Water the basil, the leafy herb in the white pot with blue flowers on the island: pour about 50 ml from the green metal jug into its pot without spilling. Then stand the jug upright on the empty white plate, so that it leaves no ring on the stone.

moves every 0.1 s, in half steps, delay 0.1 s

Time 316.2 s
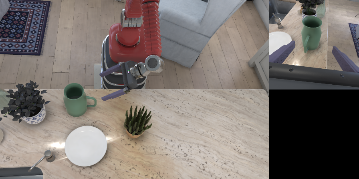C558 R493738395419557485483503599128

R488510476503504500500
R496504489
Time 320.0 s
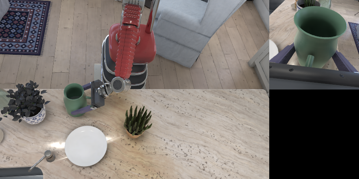C558 R458764384419558490487500599109

R500494500
R502492501
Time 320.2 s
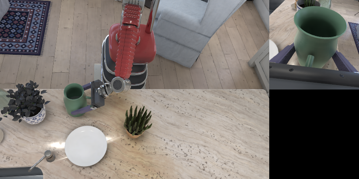C558 R458764384419558490487500599109

hold
hold
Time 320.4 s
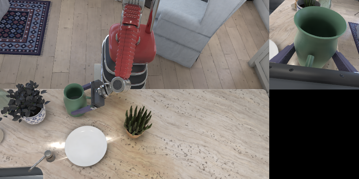C558 R458764384419558490487499599109

hold
R500488500498500499500
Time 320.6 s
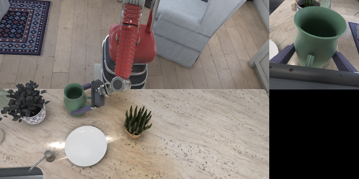C558 R458764384419558490487499599109

R500478500496500495500
R503462500493498490500
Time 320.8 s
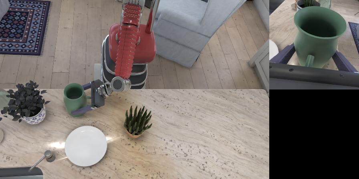C558 R458763384419558490487500599109

R505448496492496484500
R511444486490494477500
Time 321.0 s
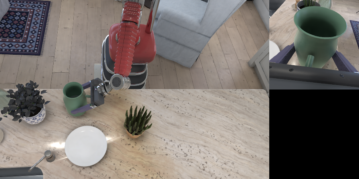C558 R458760384421561488487502599109

R515448471486494472500
R520460457485494471500
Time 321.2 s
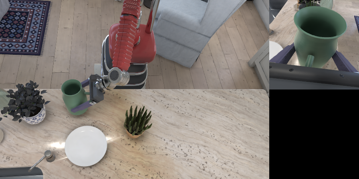C558 R459755382427566484485507599109

R524472445484492468500
R527478438484492468500
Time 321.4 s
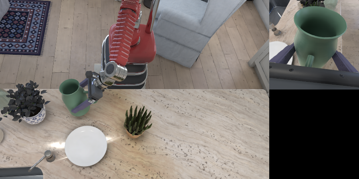C558 R461751378435573479484514598109

R526478437483492467500
R529478436483492467500
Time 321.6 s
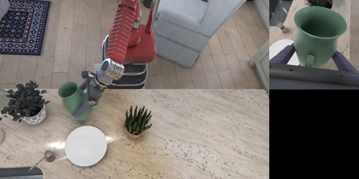C558 R464749372445579473484521596109

R527476438483492467500
R529478436484492468500
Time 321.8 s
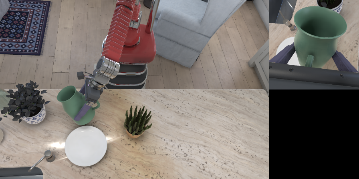C558 R466747365456583467484529594109

R526478439484494468500
R521484446484494468500
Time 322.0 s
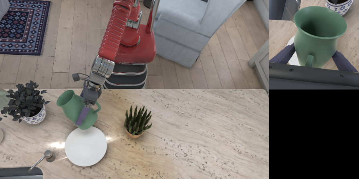C558 R469746360464586462485534593109

R514488458484494468500
R504496468485494471500
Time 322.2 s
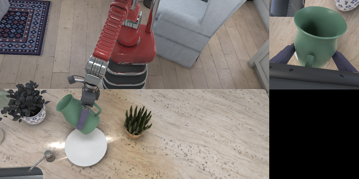C558 R472744352478587456488542590109

R497500478485494473500
R491504488488494476500
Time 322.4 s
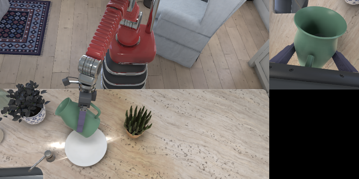C558 R472743349489586451491548587109

R488508496491496478500
R484510501492496481500
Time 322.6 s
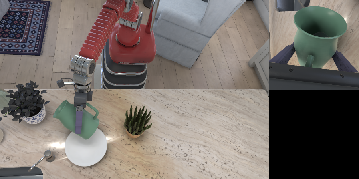C558 R472744347497585447493553585109

R485510503492496484500
R485506506494498488500
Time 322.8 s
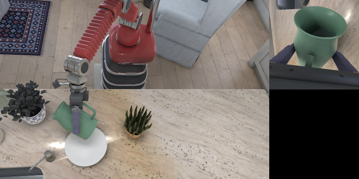C558 R471745347503583445496555583109

R489504504495498491500
R492502504
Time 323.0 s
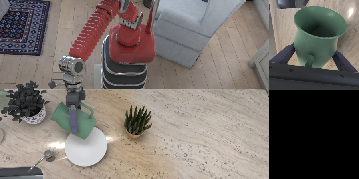C558 R469747347509581442498558582109

R495500504498500496500
hold
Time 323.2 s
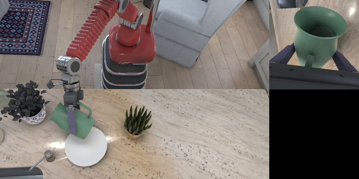C558 R468748347511580441499559581109

hold
hold
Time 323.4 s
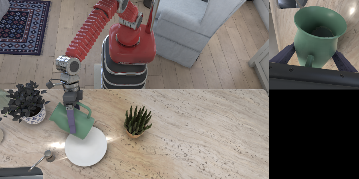C558 R467748347511580441499559581109

hold
R498494503500500497500
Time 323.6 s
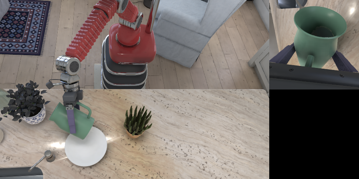C558 R467748347511580441499559581109

R494494505
R488492506498498496500
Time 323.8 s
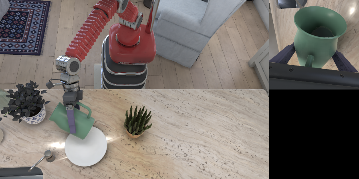C558 R467748347512580441500559581109

R485490506496498495500
R479488511498500493500
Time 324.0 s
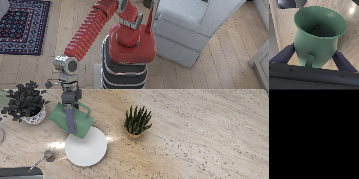C558 R466748348513580441500560580109

R475486513497500490500
R469484514496498489500
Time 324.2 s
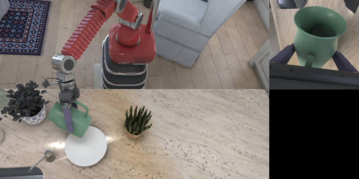C558 R464747349515579440501560580109

R466486514496498489500
R466486514497500490500
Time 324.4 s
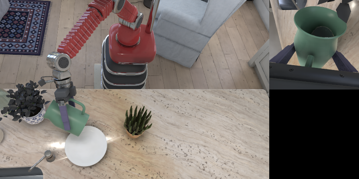C558 R461746350519577439503561579109

R470488512497500490500
R475486509496500492500
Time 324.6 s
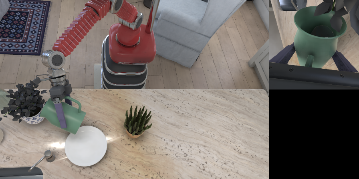C558 R458745352522576439505562579109

R481488508498500493500
R488490506
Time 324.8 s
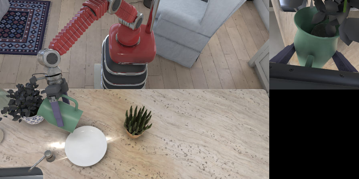C558 R455745352524575438507562578109

R493492502500500497500
R496490502496500495500
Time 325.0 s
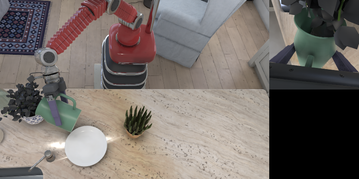C558 R454744353525574438508562578109

R496488502496500492500
R496484502496500489500
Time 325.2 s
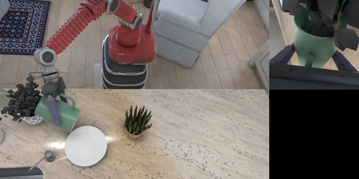C558 R453744353526573437509563577109

R499480502497500488500
R498482503497500488500
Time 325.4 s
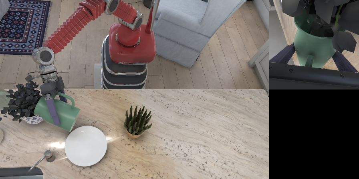C558 R453743353529571436511564576109

R499484502497500490500
R497488500498500493500
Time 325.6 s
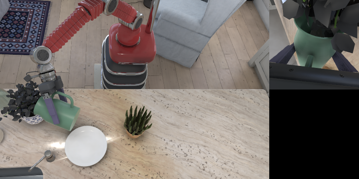C558 R453741353532569436514564576109

R499492502498500496500
hold
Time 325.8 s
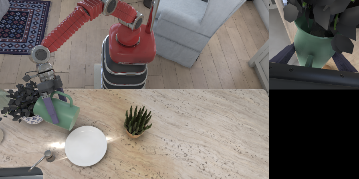C558 R453740353534568435516564575109

hold
hold
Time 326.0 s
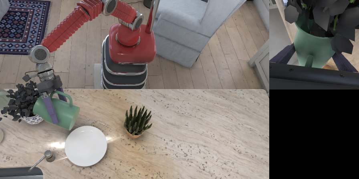C558 R452740353534568435516564575109

hold
hold
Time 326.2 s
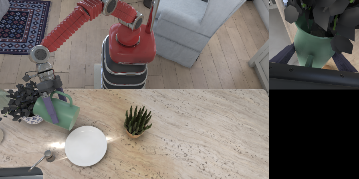C558 R452740353534568435516564575109

hold
hold
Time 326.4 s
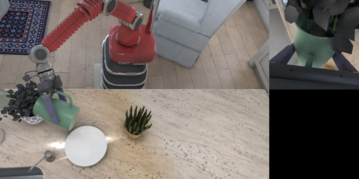C558 R452740353534568435516564575109

hold
hold
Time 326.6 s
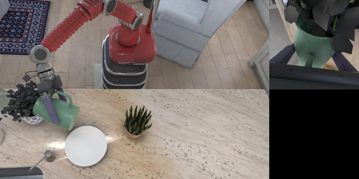C558 R452740353534568435516564575109

hold
hold
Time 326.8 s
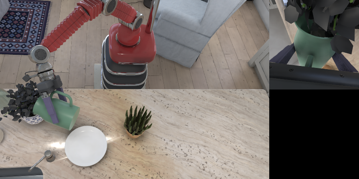C558 R452740353534568435516564575109

hold
hold
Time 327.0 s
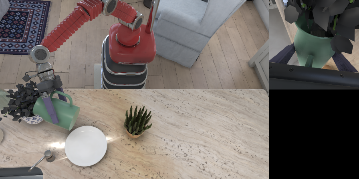C558 R452740353534568435516564575109

hold
hold
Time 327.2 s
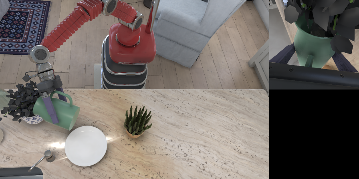C558 R452740353534568435516564575109

hold
hold
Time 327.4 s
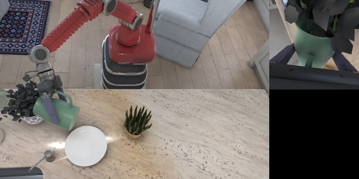C558 R452740353534568435516564575109

hold
hold
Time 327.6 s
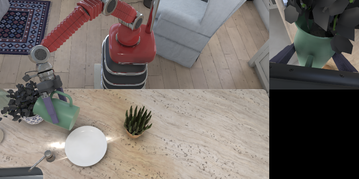C558 R452740353534568435516564575109

hold
R502504501501500506500
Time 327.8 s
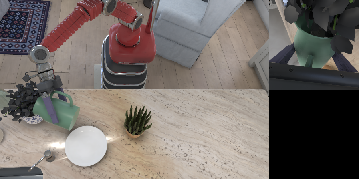C558 R452740353534568435516564575109

R502512501503500515500
R504518501507500520500
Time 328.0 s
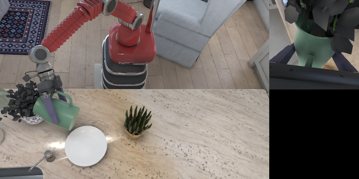C558 R452741353533569435515564575109

R504518501507500523500
R503514500505500519500
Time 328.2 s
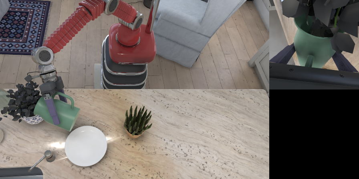C558 R453743353528572437510563577109

R500508500503500512500
R500502503502500507500
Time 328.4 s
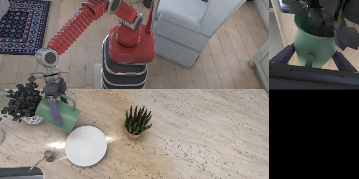C558 R453745353523575438506562578109

R500498503
hold
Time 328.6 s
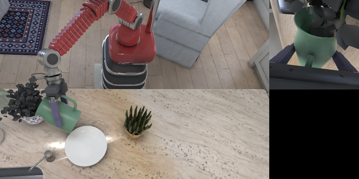C558 R453746353520577439503561579109

hold
hold
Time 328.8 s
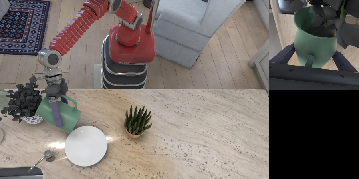C558 R453747353519577440503561579109

hold
hold
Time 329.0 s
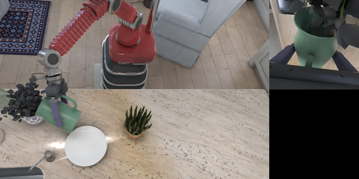C558 R453746353520577439503561579109

R504496501
R508496499
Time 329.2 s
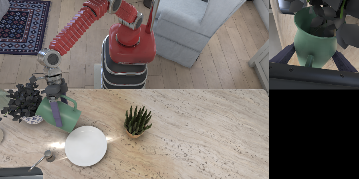C558 R453746353520577439503561579109

R515498497500500503500
R521498496
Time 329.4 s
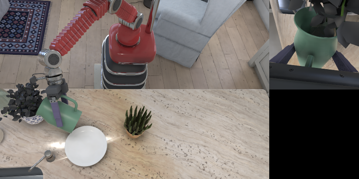C558 R454747353520577439503561579109

R530498493501500506500
R535500491502500507500
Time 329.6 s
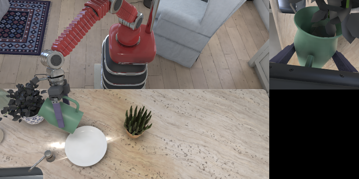C558 R456747352518578440503561579109

R539502489502500507500
R537502491501498506500
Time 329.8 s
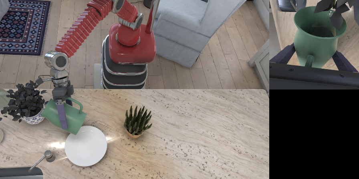C558 R459747351517578440501561579109

R530500493
R526500495500500503500
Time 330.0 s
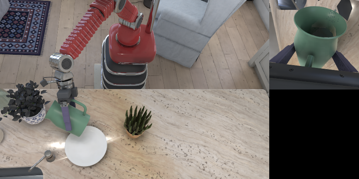C558 R463748350515579441499560580109

R518498496
R511496499502500501500
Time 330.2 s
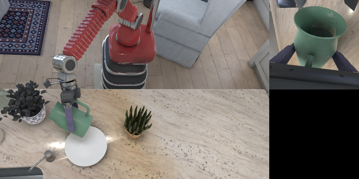C558 R466749349514579441499560580109

R504496501
R502496501500500500500
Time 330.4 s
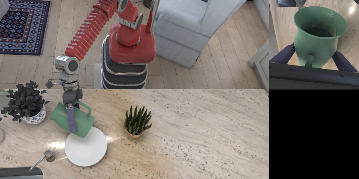C558 R468749349513580441498559580109

hold
hold
